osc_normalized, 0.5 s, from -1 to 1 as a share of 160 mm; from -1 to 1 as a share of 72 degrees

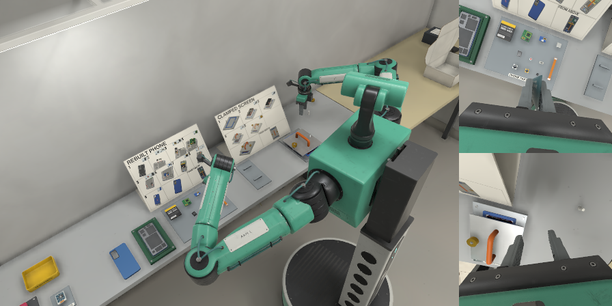R 564 -410 130, -1 0 -100, 27 -96 0, 45. L 485 330 235, 41 0 -91, -1 -100 0, 11. Base. Camera -288 865 1357, 54 -45 -71, -71 -70 -9

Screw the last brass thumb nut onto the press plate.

[0.176, -0.396, -0.031, 0.005, 0.004, 0.487, 0.18, 0.000, -0.002, 0.001, 0.000, 0.000, 0.000, 0.82, 0.000, 0.000, 0.000]
